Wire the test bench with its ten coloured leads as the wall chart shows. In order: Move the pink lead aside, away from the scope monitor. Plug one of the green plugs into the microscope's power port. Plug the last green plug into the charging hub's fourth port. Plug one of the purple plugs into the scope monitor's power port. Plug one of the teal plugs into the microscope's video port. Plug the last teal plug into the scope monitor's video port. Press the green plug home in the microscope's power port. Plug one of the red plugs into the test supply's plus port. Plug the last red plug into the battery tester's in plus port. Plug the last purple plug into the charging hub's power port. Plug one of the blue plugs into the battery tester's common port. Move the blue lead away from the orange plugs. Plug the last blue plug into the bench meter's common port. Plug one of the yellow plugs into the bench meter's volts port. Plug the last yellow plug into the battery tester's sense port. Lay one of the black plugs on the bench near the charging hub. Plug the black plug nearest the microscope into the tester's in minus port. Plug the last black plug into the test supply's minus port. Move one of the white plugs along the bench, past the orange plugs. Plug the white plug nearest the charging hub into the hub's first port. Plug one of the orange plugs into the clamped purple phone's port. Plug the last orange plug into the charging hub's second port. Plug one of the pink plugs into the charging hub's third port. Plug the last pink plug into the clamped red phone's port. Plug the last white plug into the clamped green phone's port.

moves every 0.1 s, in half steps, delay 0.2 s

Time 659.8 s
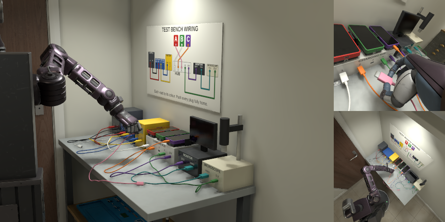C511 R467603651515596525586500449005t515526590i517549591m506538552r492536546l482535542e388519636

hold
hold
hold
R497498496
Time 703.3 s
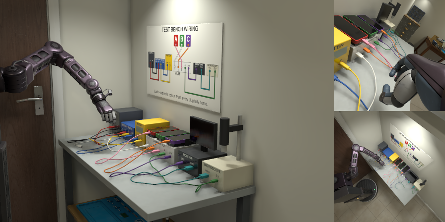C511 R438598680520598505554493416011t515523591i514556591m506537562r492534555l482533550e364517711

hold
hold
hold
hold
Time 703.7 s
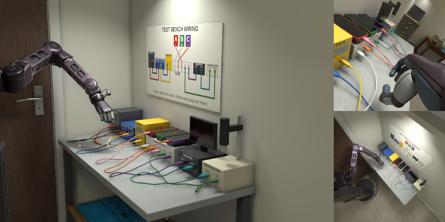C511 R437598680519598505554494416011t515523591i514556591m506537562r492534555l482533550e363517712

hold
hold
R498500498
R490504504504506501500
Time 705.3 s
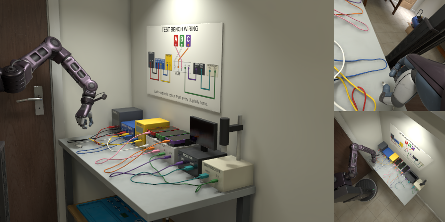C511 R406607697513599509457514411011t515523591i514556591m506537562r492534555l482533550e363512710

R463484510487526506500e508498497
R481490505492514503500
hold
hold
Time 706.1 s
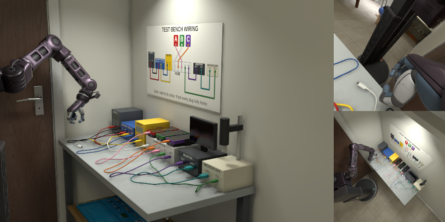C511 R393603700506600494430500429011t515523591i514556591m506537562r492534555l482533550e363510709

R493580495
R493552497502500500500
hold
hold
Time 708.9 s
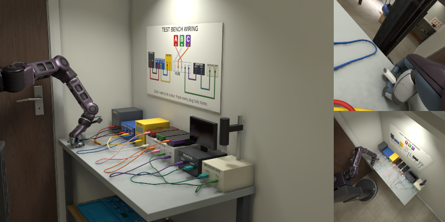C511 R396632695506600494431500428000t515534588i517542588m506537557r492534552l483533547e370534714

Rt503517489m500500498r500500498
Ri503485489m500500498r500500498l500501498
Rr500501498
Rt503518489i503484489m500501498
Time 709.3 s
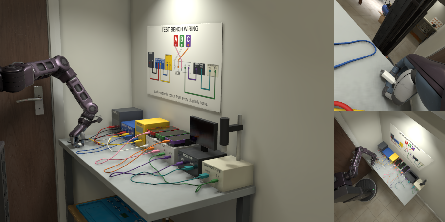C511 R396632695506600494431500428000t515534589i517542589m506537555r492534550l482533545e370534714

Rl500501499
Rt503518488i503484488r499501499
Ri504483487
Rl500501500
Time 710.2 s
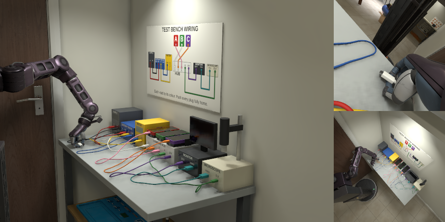C511 R396632695506600494431500428000t515534589i516542590m506538553r491535548l482535543e369534714

Rt500493503i499507503m499500505r500500502
Rt500495502i499505502
Rt500495502i499505502m500500503r500500502
Ri499505502m500501502
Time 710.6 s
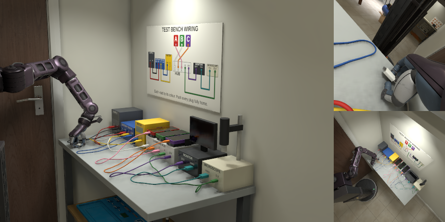C511 R396632695506600495431500428002t515529589i515550590m505537560r491534553l482533549e368535714

Rt500496502
Rt500501500i500499500m500500499
Rt501506498i501494498m500500497r500500499l501500498
Rt501507497i501493497m500500498r500500498
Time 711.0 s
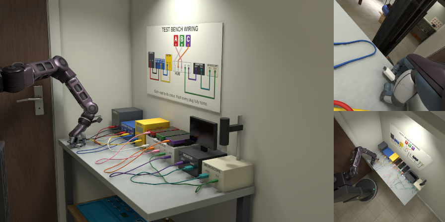C511 R396631695506600494431500428006t515526590i515553591m505537564r491534555l482533550e368535714

R502500498t500502499i500498499r500500499l500500499
R501496496t499491503i499508502m500500501r500500501l500500501e492506503
R503496491t498486504i498513503e490508504
R504498489i498512502m500500502r500500502e492510503
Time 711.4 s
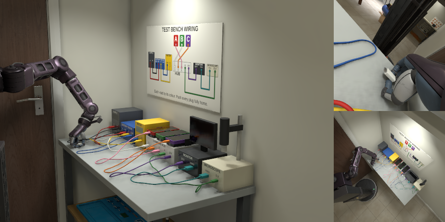C511 R396632695506600494431500428000t516532588i516548589m505536561r492534553l482533548e368535714

R505500491t499492502m500500501l500500501
R505500493t500494500
hold
hold
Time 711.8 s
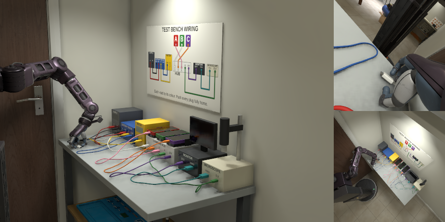C511 R397631694506600495431500428016t513520591i514561591m505536563r492534555l482533550e367536715

hold
R498500498t500503499i500497499m500500499
R498494498t501510498i502491497m500500498r500500498l501500498
R496488499t502517495i503484494m500500497
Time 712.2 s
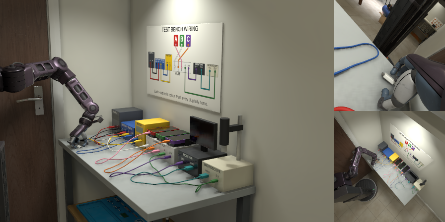C511 R397631693506600494431500428021t514516590i514562591m505536563r492534556l482533550e367536715

R493486497t502520493i503482492m500500497r500500497l501500498
R491488497t500497502i499501503m500500502r500500501l500500501
R494492499t499492504
R496496499t499492504i498508505
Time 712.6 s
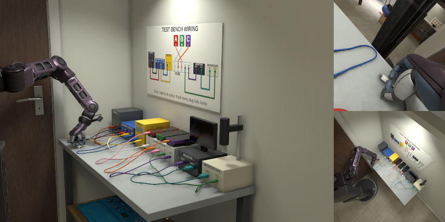C511 R397629693506600495431500428000t515534585i517545585m505536559r492534553l483533548e366535715

Rt500502499i501496498m500500499r500500499l500500499
R498498498t500500501i500501501m500501500r500500501l500500501
Rt500499501m500500501
Rm500500501r500500501
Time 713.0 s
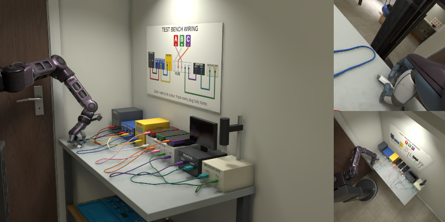C511 R396629693506600494431500428006t514526590i515552590m505536562r492534555l482533549e366534715

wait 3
R497502496
R495506497
R495508497
R497508496
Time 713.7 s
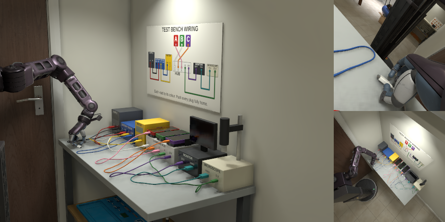C511 R396628693506600494431500428007t514525591i515554592m505536562r492534556l482533550e366534715

R497506496
R497506496
R498506498
R498506498t500505500i500495500
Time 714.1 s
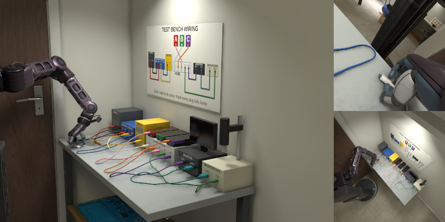C511 R396630693506600494431500428007t514525591i515554592m505536562r492534556l482533550e366535715

R498504498
R498504498i500495500
Rt501501499i501497499
Rt501509495i502490495m500500498r500500498l500500498
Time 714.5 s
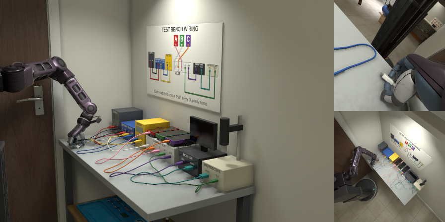C511 R395631692506600494431500428003t514528590i515551592m505536562r492534556l482533550e366536715

Rt502516490i503484490m500500497
Rt502518489i503483489r500500497l501500498
R498502498t502515492i502487492m500500497l501501498
R498500498t502511496i501491496r500500498
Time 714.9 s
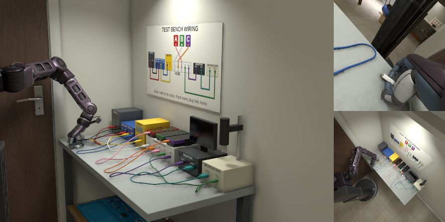C511 R395631692506600494431500428001t515529589i516549590m505536561r492534555l482533549e366536715

Rt502511495i501490495m500500497r500500498l500500498
Rt503513493i502488493r500500498l500500498
Rt503515491i502486491m500500497r500500498
Rt503516491r500500498l500500498
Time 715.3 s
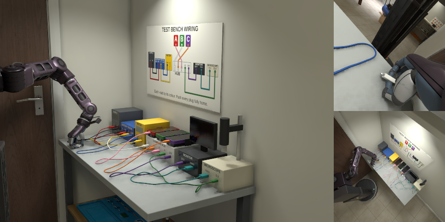C511 R395632692506600494431500428000t514532588i517546589m505537557r492534552l482534547e366536715

Rt503517491i503485491m500500498r500500498
Ri503486491m500501498r500501498l500501498
R501488496i503487492
R505476491t503516490i503485490
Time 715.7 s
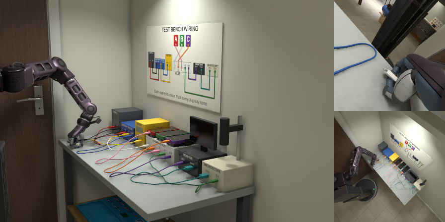C511 R395632692506600494431500428000t515535587i516543589m505537554r492534549l482534544e366536715

R508460487t503514492i503487492r500501499
R513448484t502512493i502489493
R525442467500502500500i502488492
R540442449500506500500r499501499
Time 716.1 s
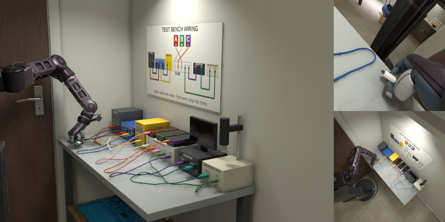C511 R396629691506600495431500428000t515536589i516543590m505538553r492535548l482535543e366533715

R551452431498508500500t503514491i503486490
R558466423498510500500t503516489i503484488
R543482442498508500500t504518487i504483486
R520492472t504518487
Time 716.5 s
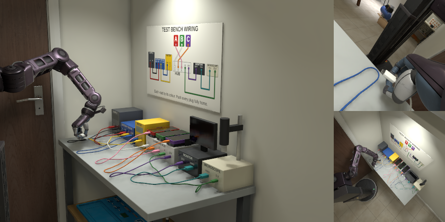C511 R404616682506600494429500430000t515536589i516542591m505538553r491536547l482535543e372525711

Ri504483486
hold
Rt503514491i504487490m500501498r500501499l500501499
Rt501509494i502491494r500501498
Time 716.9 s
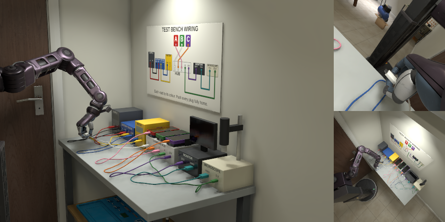C511 R410614674505600494426499433000t514536589i516542591m505538553r491536547l482535543e377524709

Rt501503497i501496497m500501498l500501498
Rt500499499i500501499l500500499
R498498498t502507495i502493495m500499503r500499502l501499501
Rt503515490i503486489l501499502
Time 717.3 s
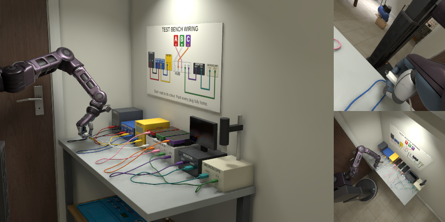C511 R410614674505600493426499433000t514535589i516542591m505539551r491537545l481536542e377525709

Rt504518488i505483487
Ri504484487
Rt504518488
Ri504483487m500500499
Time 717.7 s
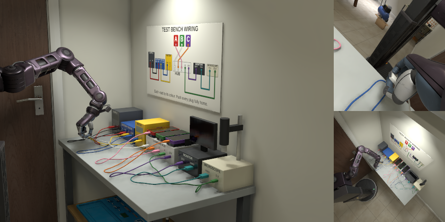C511 R410614674505600493426499433000t514535589i516543590m505538553r491536547l482535543e377524709

hold
Rt504519487i504482486
Rr500501499
hold
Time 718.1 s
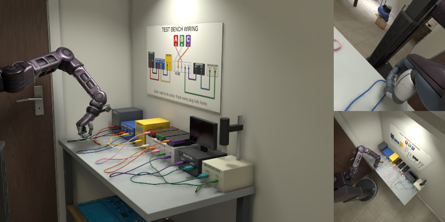C511 R410614674505600493426499433000t514535589i516543591m505538553r491536547l482535543e377524709

Ri504482485
hold
hold
R483506509t503515489i503486488m500500501r500499501
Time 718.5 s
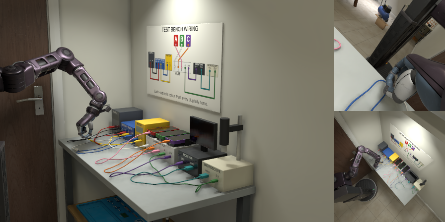C511 R410614674505600493426499433000t514536590i516543591m505538552r491537547l482535543e377524709

R463514520500502500500t502502496i501499496m500500505r500498503l501498502
R450518529t500489500i498512500m500498507r500497505l500499504
R446518531t500484502i498515501m500500505r500499504l501498506
R448518531500502500500t500487503m500500505r500500503l500499504
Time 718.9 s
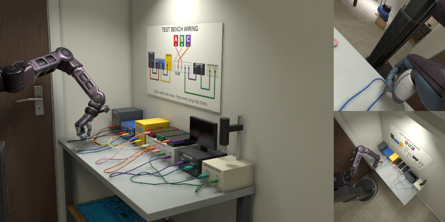C511 R408615676505600493426499433000t514536590i516543591m505538553r492536547l482535543e375525710

R452518528t500493501m500500504r500500502l500499503
R457516523502502500500t500498500i500501500r500500502
R465512518l500500501
R478506512t500501500i500499500r500500502
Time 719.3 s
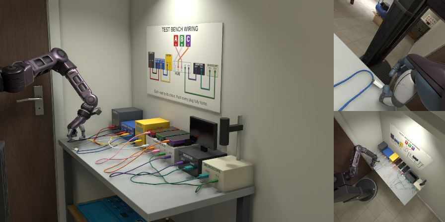C511 R396619683506600493425500434013t514522591i514558592m505537561r492534553l482533549e368526713

hold
hold
hold
hold
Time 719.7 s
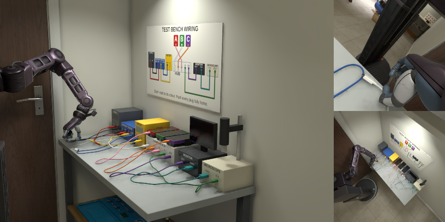C511 R391621686506600494425500434012t514522591i515557592m505536563r492534555l482533550e365526714

R503506493507500491500
R508512487513500484500
R509514482517500481500
R509512482519500479500
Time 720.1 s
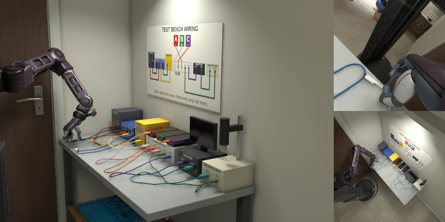C511 R392622685510599497425505434012t514522591i514557592m505536563r492534555l482533550e365525714

R509514482519500479500
R510516484515500481500
R506520489510500488500
R501522494505500493500
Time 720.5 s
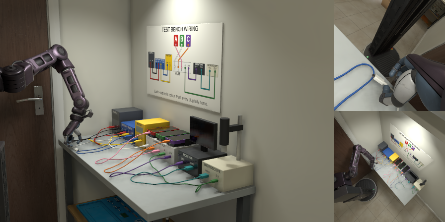C511 R395625682523597509427524436012t514522591i514557592m505536563r492534555l482533550e369521711

R500520498
R498514498
R498508498
hold
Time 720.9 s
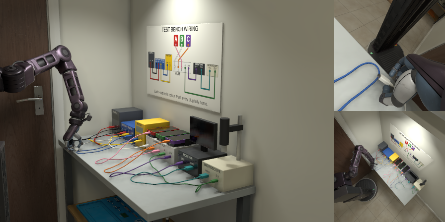C511 R396630681528595513428529437012t514522591i514557592m505536563r492534555l482533550e373522710

hold
Rt500504500i500496501
hold
hold
Rt500500499i500499499
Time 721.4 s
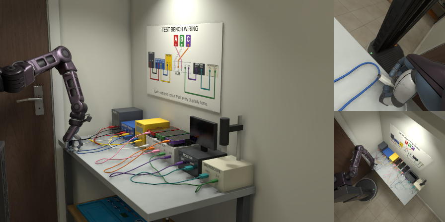C511 R396630681528595512428529437011t514522591i515556591m505536563r492534555l482533550e374523710

Rt501502498i501496498m500500498r500500498l500501498
Rt501503498m500500497l501500498
Rt500503499r500500497l501500498
Ri500498500m500500497l501500498
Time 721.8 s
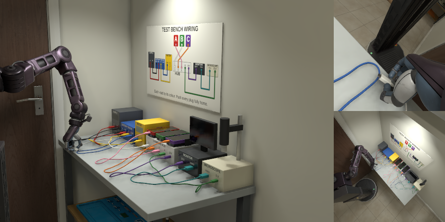C511 R396630681528595512428529437005t515526590i515552591m505536562r492534555l482533550e374523710

Rt500502500r500500498
Rt500503499i500497499m500500497r500500498l500500498
Rr500500498l500500498
Rt500502500i500498500r500501498l500501499
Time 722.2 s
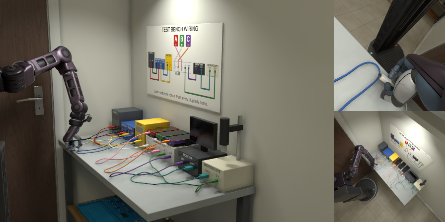C511 R396630681528595513428529437003t515528589i515550591m505536558r492534552l483533547e374523710

Rt500501500m500501500r500501499
Ri500499500r500501501l500500501
Rt500505498i501495497m500500502
Rt501512494i502489493m500500501
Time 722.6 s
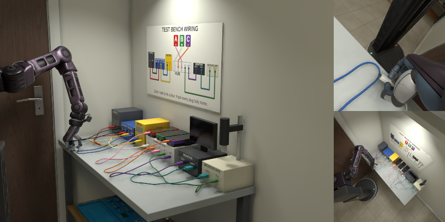C511 R396630681528595513428529437002t515528590i515549591m505537556r492534550l482534545e374523710

Rt503518489i504483488m500500499r500500499l500501499
Rt502519489i504482487m500500497r500500498l500501498
Ri504481487
Rm500500498r500500498l500501498
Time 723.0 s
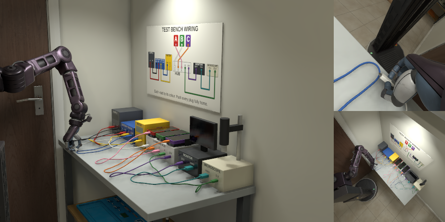C511 R396630681528595513428529437001t515529589i515549591m505537557r492535551l482534546e374523710

Ri504481486m500501498r500501498
Ri504481485
hold
R500498500
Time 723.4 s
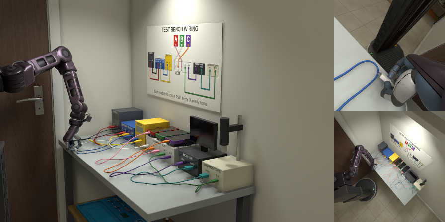C511 R396630681528595512428529437001t516530589i515549592m505537554r492535548l482535543e374523710

R500490500493498507500
R504480501487496516500
R511478504483494521500
R519484507481494521500
R526488508479494520500
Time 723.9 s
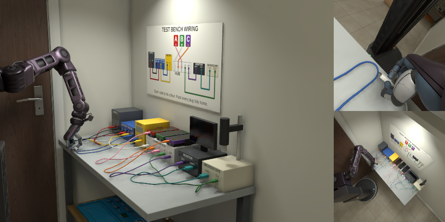C511 R396628681522597509428522435001t516530589i515549592m505538553r492536547l482535543e371524711

R526490508481494517500
R517494503489496510500
R506498499497498505500
hold
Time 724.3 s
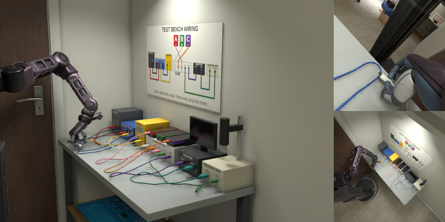C511 R401625683508600495429502430001t516530589i515549592m505538553r492536547l482535543e370531713

hold
hold
hold
R503484495500496500500
R508468488500490500500t501517490i504480484r499501499
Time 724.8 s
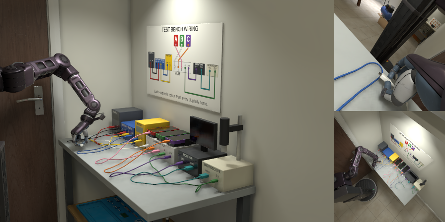C511 R401625683506600494429500429001t516530589i515549592m505538553r492536547l482535543e371532713

R517456479500486500500
R526454473500482500500
R539462467498478500500
R549474463494476503500
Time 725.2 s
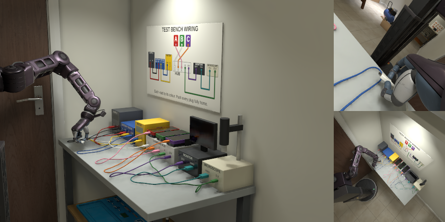C511 R403620681506600494434500425001t516530589i516549592m505538553r491536547l482535543e370528712

R554484460492476503500
R558488458492478503500
R558490458492478503500
R556490460494478503500
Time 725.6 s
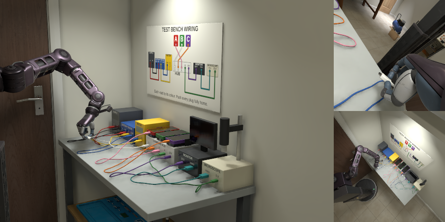C511 R413614674505600492447496416001t516530589i516549592m505538553r491537547l482535543e374527711

R549492463494480501500
R539494469494482501500
R521496482
R507496493
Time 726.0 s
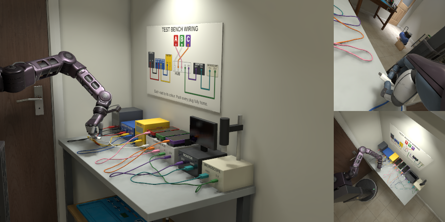C511 R425612665504599489460491409001t516530589i516549592m505538553r491537547l482535543e380529708

hold
hold
R498500500
B497497500
